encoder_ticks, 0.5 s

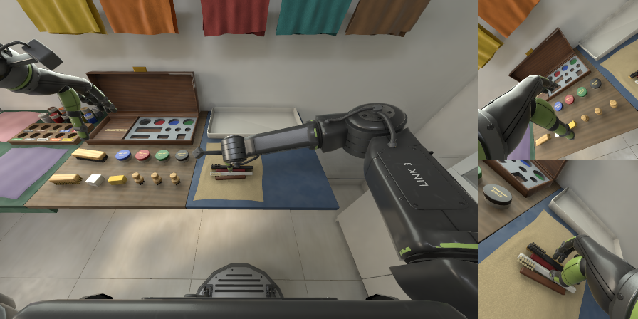R joints 92 11 -108 98 -130 71 -84, 498 39 838, 1 1 -100, 100 7 1, 22, tips 15 28 125, 23 65 125, 6 65 125, -10 40 66, -21 39 59. L joints 74 72 -37 113 77 -97 33, 441 361 1088, 0 0 -100, -100 0 0, 96, tips 15 12 123, 21 -105 124, 4 -106 125, -13 -106 122, -28 -104 102. Torso joints 363. Base. Head 0 49. Camera 101 3 1329, 66 0 -75, 0 -100 0
3094,2177,814,3163,566,2854,1089,22,15,28,125,23,65,125,6,65,125,-10,40,66,-21,39,59,2895,2864,1626,3332,2927,943,2427,96,15,12,123,21,-105,124,4,-106,125,-13,-106,122,-28,-104,102,363,0,0,2048,2049,2602

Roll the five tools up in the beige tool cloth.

3126,2197,833,3193,598,2866,1069,26,15,26,125,23,67,125,6,67,125,-10,40,65,-21,39,60,2847,2866,1615,3402,2917,984,2474,54,15,-13,125,21,-79,125,4,-80,125,-12,-81,122,-27,-76,109,363,0,0,2048,2049,2602
